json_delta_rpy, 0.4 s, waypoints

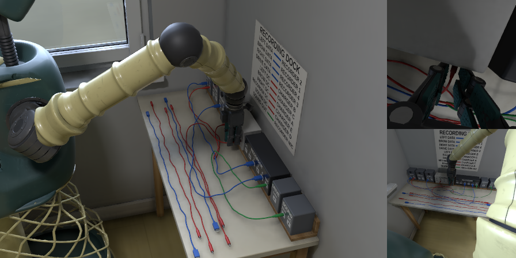R 763 -159 825, 0 1 -100, -14 -99 -1, 19. Base. Camera 75 -1419 1904, 31 75 -59, 92 -39 0

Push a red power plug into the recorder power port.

{"arm": {"position": {"x": -5.2, "y": 0.6, "z": 17.6}, "rotation": {"roll": 0.0, "pitch": -0.2, "yaw": 0.1}}, "base": {"forward": -0.2, "left": 0.0, "turn_left": 0.0}}
